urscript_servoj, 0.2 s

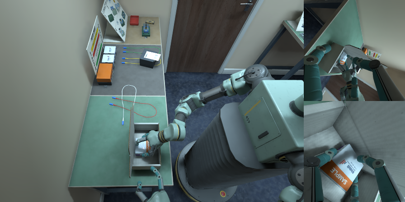R joints 43 7 -53 102 42 -118 154, 592 -12 912, 70 -1 -72, 35 -87 35, 70, tips 0 -57 148, 14 8 147, -47 29 148. L joints 44 50 -31 107 98 -67 -135, 587 196 1051, 55 -67 -50, 75 12 65, 82, tips 0 4 145, 62 -36 147, -62 -35 147. Torso joints 401. Base. Camera 577 277 1774, -5 -55 -83, -100 3 4
servoj([0.7483, 0.1179, -0.9325, 1.7783, 0.7364, -2.0619, 2.6922]) # right
rq_move(130) # right
set_thumb([0.000, -0.057, 0.148]) # right
set_index([0.014, 0.008, 0.147]) # right
set_middle([-0.047, 0.029, 0.148]) # right
servoj([0.7686, 0.8643, -0.5489, 1.8683, 1.7180, -1.1679, -2.3575]) # left
rq_move(109) # left
set_thumb([0.000, 0.004, 0.145]) # left
set_index([0.062, -0.036, 0.147]) # left
set_middle([-0.062, -0.035, 0.147]) # left
set_torso([0.401])
set_base([0.000, 0.000, 0.0000])

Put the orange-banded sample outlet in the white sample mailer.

servoj([0.7486, 0.1171, -0.9322, 1.7774, 0.7371, -2.0632, 2.6921]) # right
rq_move(128) # right
set_thumb([0.000, -0.070, 0.147]) # right
set_index([0.003, 0.002, 0.144]) # right
set_middle([-0.057, 0.035, 0.148]) # right
servoj([0.7677, 0.8640, -0.5488, 1.8686, 1.7170, -1.1671, -2.3576]) # left
set_thumb([0.000, 0.005, 0.144]) # left
set_index([0.062, -0.035, 0.146]) # left
set_base([0.000, 0.000, -0.0002])
